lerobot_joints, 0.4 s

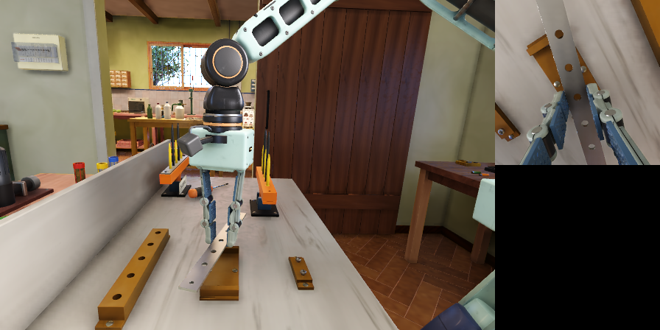R joints 26 46 37 95 -34 51 -60, 561 1 71, 0 0 -100, 100 -9 0, 26. Torso joints 346. Base. Camera 457 424 293, 14 -97 -22, -99 -15 3
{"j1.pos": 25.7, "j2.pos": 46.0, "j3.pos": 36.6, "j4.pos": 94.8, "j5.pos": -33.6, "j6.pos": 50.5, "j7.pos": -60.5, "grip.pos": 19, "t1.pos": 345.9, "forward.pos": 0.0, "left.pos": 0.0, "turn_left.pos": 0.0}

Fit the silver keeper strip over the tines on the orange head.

{"j1.pos": 35.3, "j2.pos": 39.0, "j3.pos": 41.9, "j4.pos": 93.4, "j5.pos": -29.2, "j6.pos": 59.3, "j7.pos": -75.2, "grip.pos": 1, "t1.pos": 345.9, "forward.pos": -0.1, "left.pos": 0.1, "turn_left.pos": 0.0}
